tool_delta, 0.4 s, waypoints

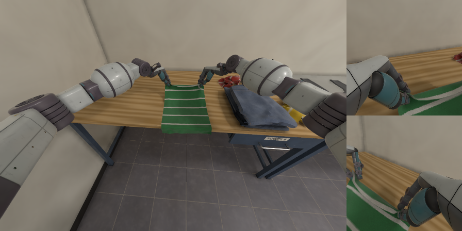R 201 426 752, -43 90 1, -26 -14 96, 0, tips 21 47 153, 32 64 155, 5 59 154. L -39 431 770, 51 86 6, -9 13 -99, 0, tips 20 -47 154, 30 -64 155, 5 -59 154. Base. Head 5 45. Camera 1326, 0 71 71, 100 0 0

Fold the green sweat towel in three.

R500502499499499500501t504531487i496480490m501492495 L500497499501500500500t505466486i498523490m502507496 B500500500
